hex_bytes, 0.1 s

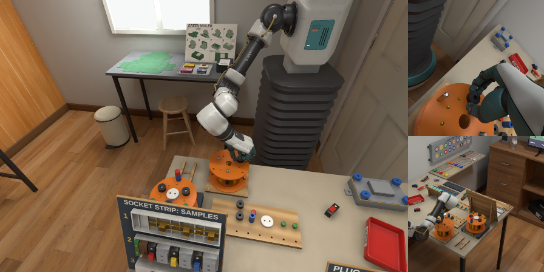R 113 572 534, 0 100 0, 100 0 -1, 21, tips 15 30 124, 24 65 125, 6 67 125, -10 40 64, -21 39 58. Base. Camera 685, -2 65 76, 100 4 0

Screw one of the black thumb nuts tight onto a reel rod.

80580280380E807A79F1B8018187F98007F17F88017F07F28008007F2800800800800800800
